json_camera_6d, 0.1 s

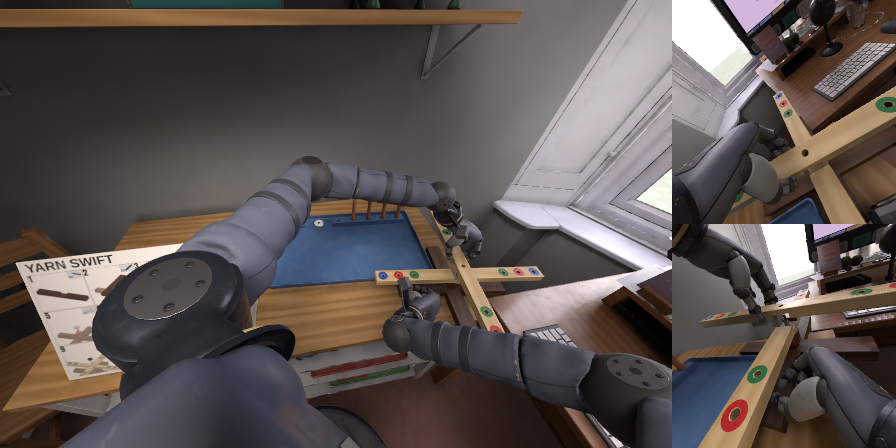R 238 194 673, -1 -12 99, 100 -3 1, 1, tips 19 34 124, 17 56 124, 6 44 73, -10 41 65, -21 39 58. L 353 93 650, 1 78 63, -100 2 -1, 30, tips 14 -25 124, 24 -70 125, 6 -70 125, -10 -43 56, -22 -42 51. Base. Head 46 44. Camera 639, 0 -72 -69
{"right": {"position": [0.238, 0.194, 0.673], "rotation": [-0.026, -0.993, -0.119, 1.000, -0.027, 0.009], "gripper": 0.001, "thumb": [0.019, 0.034, 0.124], "index": [0.017, 0.056, 0.124], "middle": [0.006, 0.044, 0.073], "ring": [-0.010, 0.041, 0.065], "little": [-0.021, 0.039, 0.058]}, "left": {"position": [0.353, 0.093, 0.650], "rotation": [0.025, 0.631, -0.775, -1.000, 0.021, -0.015], "gripper": 0.030, "thumb": [0.014, -0.025, 0.124], "index": [0.024, -0.070, 0.125], "middle": [0.006, -0.070, 0.125], "ring": [-0.010, -0.043, 0.056], "little": [-0.022, -0.042, 0.051]}, "base": [0.000, 0.000, 0.000], "head": [0.803, 0.763]}

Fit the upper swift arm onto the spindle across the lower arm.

{"right": {"position": [0.237, 0.203, 0.681], "rotation": [-0.019, -0.995, -0.097, 1.000, -0.021, 0.019], "gripper": 0.006, "thumb": [0.015, 0.032, 0.124], "index": [0.015, 0.061, 0.125], "middle": [0.006, 0.044, 0.073], "ring": [-0.010, 0.041, 0.065], "little": [-0.021, 0.039, 0.058]}, "left": {"position": [0.354, 0.093, 0.653], "rotation": [0.029, 0.626, -0.780, -1.000, 0.024, -0.018], "gripper": 0.015, "thumb": [0.019, -0.060, 0.110], "index": [0.022, -0.052, 0.120], "middle": [0.005, -0.051, 0.118], "ring": [-0.011, -0.043, 0.055], "little": [-0.021, -0.041, 0.051]}, "base": [0.000, 0.000, 0.000], "head": [0.802, 0.763]}
